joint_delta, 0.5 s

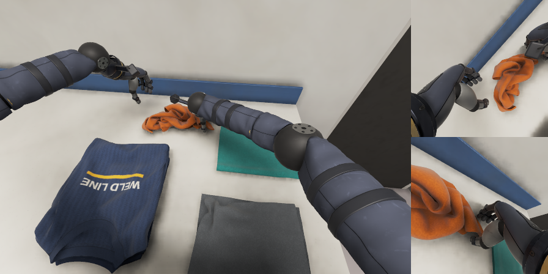R joints 74 -9 -94 42 41 -68 82, 690 54 815, 2 0 -100, 95 -31 2, 50, tips 15 15 124, 21 80 125, 4 79 125, -13 80 122, -27 82 110. L joints 88 51 -91 79 81 -48 13, 681 293 953, 5 -2 -100, -95 31 -5, 50, tips 15 -15 125, 21 -79 126, 4 -79 126, -12 -80 122, -28 -82 110. Torso joints 666. Base. Head 6 49. Camera 128 8 1375, 66 7 -75, 10 -100 0

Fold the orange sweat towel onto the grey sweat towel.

R498500498501498500503470t501521497i500488499m500493499r500492500l500492500 L500500500500500500500499t500499500i500500500m500501500r500500500l500500500 B500500500 E500500
